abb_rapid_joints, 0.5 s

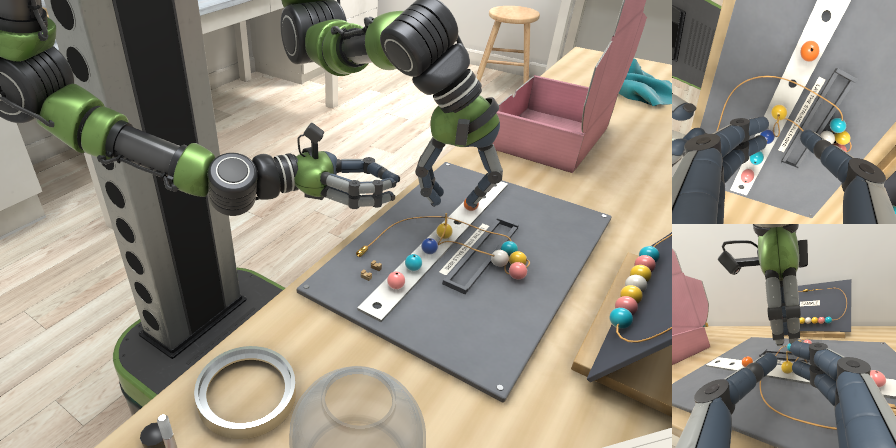R joints -22 -22 96 110 -41 -25, 461 -1 85, 94 34 0, 34 -94 0, 14, tips 0 -16 145, 12 15 146, -12 16 147. L joints -28 14 96 -29 -82 -135, 558 30 87, 1 0 -100, 94 35 1, 34, tips 0 26 146, 12 -24 146, -12 -25 147. Torso joints 648. Base. Camera 824 -615 523, -49 65 -59, 80 60 0
T_ROB_R: MoveAbsJ [-21.8,-22.4,96.0,109.6,-40.9,-25.4], vmax, fine, tool0;
T_ROB_R: g_MoveTo 14.1;
T_ROB_R: Set_thumb [0.0,-15.8,145.1];
T_ROB_R: Set_index [11.5,15.3,146.4];
T_ROB_R: Set_middle [-11.5,15.5,146.6];
T_ROB_L: MoveAbsJ [-27.6,14.3,96.1,-29.1,-81.9,-135.1], vmax, fine, tool0;
T_ROB_L: g_MoveTo 34.0;
T_ROB_L: Set_thumb [0.0,26.2,145.8];
T_ROB_L: Set_index [11.5,-24.3,146.3];
T_ROB_L: Set_middle [-11.5,-25.5,147.1];
Set_torso [647.9];
Set_base [0.0,0.0,0.0];

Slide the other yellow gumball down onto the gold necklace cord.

T_ROB_R: MoveAbsJ [-21.8,-22.5,96.1,109.8,-40.9,-25.6], vmax, fine, tool0;
T_ROB_R: g_MoveTo 14.0;
T_ROB_R: Set_thumb [0.0,-16.3,145.4];
T_ROB_R: Set_index [11.5,15.0,146.5];
T_ROB_R: Set_middle [-11.5,15.2,146.9];
T_ROB_L: MoveAbsJ [-28.1,13.2,96.1,-29.8,-82.0,-133.0], vmax, fine, tool0;
T_ROB_L: g_MoveTo 33.8;
T_ROB_L: Set_thumb [0.0,26.3,145.7];
T_ROB_L: Set_index [11.5,-24.8,146.2];
T_ROB_L: Set_middle [-11.5,-25.6,147.0];
